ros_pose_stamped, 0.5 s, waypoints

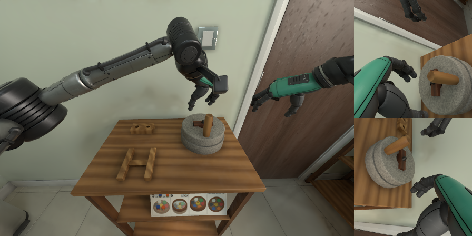R 558 -266 219, 33 -12 -94, 36 93 1, 79, tips 15 0 124, 23 94 126, 6 94 126, -10 41 66, -21 39 59. L 542 -25 244, 31 20 -93, -60 80 -3, 64, tips 15 -7 125, 24 -86 126, 6 -86 126, -10 -40 62, -22 -40 56. Base. Camera 175 9 438, 81 11 -57, 12 -99 -2
right_pose: {position: {x: 0.5577, y: -0.2662, z: 0.2194}, orientation: {x: 0.183, y: 0.966, z: -0.029, w: 0.178}}
right_gripper: {position: 0.0790}
right_thumb: {thumb_x: 0.0149, thumb_y: -0.0002, thumb_z: 0.1243}
right_index: {index_x: 0.0232, index_y: 0.0941, index_z: 0.1258}
right_middle: {middle_x: 0.0061, middle_y: 0.0935, middle_z: 0.1255}
right_ring: {ring_x: -0.0097, ring_y: 0.0406, ring_z: 0.0661}
right_little: {little_x: -0.0212, little_y: 0.0387, little_z: 0.0594}
left_pose: {position: {x: 0.5425, y: -0.0247, z: 0.2441}, orientation: {x: -0.314, y: 0.931, z: 0.047, w: 0.180}}
left_gripper: {position: 0.0642}
left_thumb: {thumb_x: 0.0149, thumb_y: -0.0065, thumb_z: 0.1248}
left_index: {index_x: 0.0236, index_y: -0.0857, index_z: 0.1259}
left_middle: {middle_x: 0.0060, middle_y: -0.0857, middle_z: 0.1256}
left_ring: {ring_x: -0.0097, ring_y: -0.0401, ring_z: 0.0621}
left_little: {little_x: -0.0216, little_y: -0.0396, little_z: 0.0555}
base: {forward: 0.0000, left: 0.0000, turn_left: 0.000}

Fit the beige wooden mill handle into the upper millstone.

right_pose: {position: {x: 0.5581, y: -0.2648, z: 0.2200}, orientation: {x: 0.181, y: 0.967, z: -0.029, w: 0.176}}
right_gripper: {position: 0.0789}
right_thumb: {thumb_x: 0.0149, thumb_y: -0.0001, thumb_z: 0.1243}
right_index: {index_x: 0.0234, index_y: 0.0946, index_z: 0.1258}
right_middle: {middle_x: 0.0063, middle_y: 0.0942, middle_z: 0.1251}
right_ring: {ring_x: -0.0097, ring_y: 0.0406, ring_z: 0.0662}
right_little: {little_x: -0.0211, little_y: 0.0386, little_z: 0.0589}
left_pose: {position: {x: 0.5029, y: 0.0986, z: 0.2377}, orientation: {x: -0.314, y: 0.931, z: 0.047, w: 0.182}}
left_gripper: {position: 0.0700}
left_thumb: {thumb_x: 0.0149, thumb_y: -0.0045, thumb_z: 0.1248}
left_index: {index_x: 0.0235, index_y: -0.0892, index_z: 0.1258}
left_middle: {middle_x: 0.0060, middle_y: -0.0899, middle_z: 0.1253}
left_ring: {ring_x: -0.0097, ring_y: -0.0401, ring_z: 0.0651}
left_little: {little_x: -0.0206, little_y: -0.0386, little_z: 0.0585}
base: {forward: 0.0000, left: 0.0001, turn_left: 0.000}
